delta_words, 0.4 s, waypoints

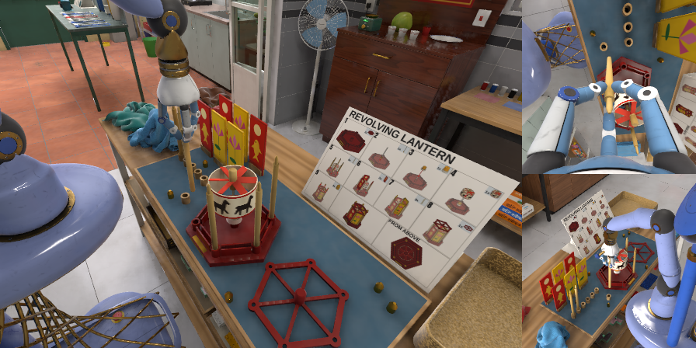R -173 344 583, -1 100 1, 100 1 -4, 8, tips 0 -12 146, 11 6 146, -9 5 146. Base. Camera 1396, 2 62 79, 100 -4 0

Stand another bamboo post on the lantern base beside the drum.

R right 20 down 9 near 85 tipaway 0 close 8t500514493i482490488m518490488 B500500500
